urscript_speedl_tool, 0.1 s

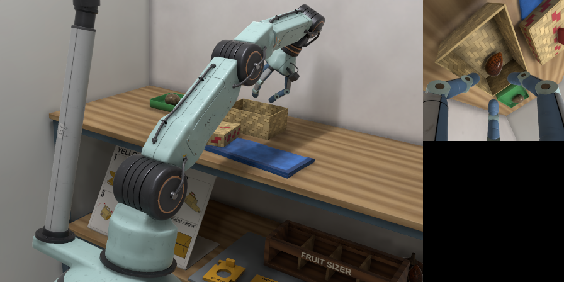R 171 421 1595, -43 89 15, -88 -45 11, 52, tips 0 -34 147, 30 17 146, -30 17 146. Base. Camera 536, 1 34 94, 100 -4 0

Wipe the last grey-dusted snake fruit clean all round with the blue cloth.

speedl(in_tool([-0.004, 0.011, -0.004, 0.00, 0.00, 0.00]), a=5)
rq_move(157)
set_thumb([0.000, -0.038, 0.000])
set_index([0.033, 0.018, 0.000])
set_middle([-0.033, 0.014, 0.001])
set_base([0.000, 0.000, 0.00])
